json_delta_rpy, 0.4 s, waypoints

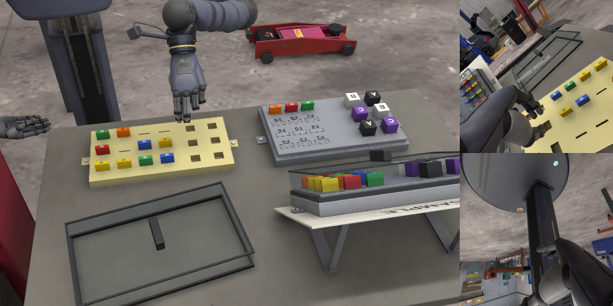R 60 -171 684, 5 98 20, -58 19 -80, 96, tips 15 -12 123, 21 106 124, 4 106 125, -13 107 122, -28 104 102. L 470 218 966, 3 -1 -100, -99 12 -3, 16, tips 15 -31 124, 23 -62 125, 7 -62 125, -10 -40 65, -22 -40 59. Base. Camera 1305 79 1666, -68 21 -70, 29 96 0

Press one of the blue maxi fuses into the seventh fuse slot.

{"right": {"position": {"x": -0.1, "y": 0.0, "z": -0.1}}, "left": {"position": {"x": 2.9, "y": -90.1, "z": -28.1}, "rotation": {"roll": -0.2, "pitch": -0.3, "yaw": 0.0}, "thumb": {"thumb_x": -0.2, "thumb_y": -0.1, "thumb_z": 0.0}, "index": {"index_x": 0.0, "index_y": 0.1, "index_z": 0.0}, "middle": {"middle_x": 0.0, "middle_y": 0.4, "middle_z": 0.1}, "ring": {"ring_x": 0.0, "ring_y": 0.0, "ring_z": 0.8}, "little": {"little_x": 1.2, "little_y": 1.0, "little_z": 1.2}}}
